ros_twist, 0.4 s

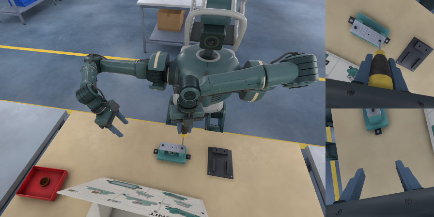R 321 -320 144, 1 50 -86, 100 0 1, 60. L 330 -58 210, 0 1 -100, -29 96 1, 29. Base. Camera 758 -59 790, -66 -13 -74, -18 98 -1

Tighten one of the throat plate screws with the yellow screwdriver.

right_twist: {linear: {x: 0.000, y: 0.000, z: 0.000}, angular: {x: 0.00, y: 0.00, z: 0.00}}
right_gripper: {position: 0.060}
left_twist: {linear: {x: 0.000, y: 0.000, z: 0.000}, angular: {x: -0.02, y: 0.00, z: -2.16}}
left_gripper: {position: 0.000}
cmd_vel: {linear: {x: 0.000, y: 0.000}, angular: {z: 0.000}}
